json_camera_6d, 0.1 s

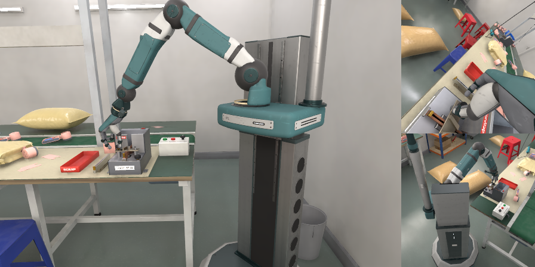R -372 51 1043, 19 93 32, -98 16 10, 21, tips 23 19 125, 15 66 125, 6 44 74. Base. Camera 419, -2 -97 -25
{"arm": {"position": [-0.372, 0.051, 1.043], "rotation": [-0.045, 0.335, -0.941, -0.981, 0.162, 0.104], "gripper": 0.021, "thumb": [0.023, 0.019, 0.125], "index": [0.015, 0.066, 0.125], "middle": [0.006, 0.044, 0.074]}, "base": [0.000, 0.000, 0.000]}

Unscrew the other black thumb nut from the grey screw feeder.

{"arm": {"position": [-0.370, 0.045, 1.066], "rotation": [-0.080, 0.335, -0.939, -0.979, 0.153, 0.138], "gripper": 0.016, "thumb": [0.015, 0.025, 0.125], "index": [0.015, 0.069, 0.125], "middle": [0.006, 0.044, 0.074]}, "base": [0.000, 0.000, -0.001]}
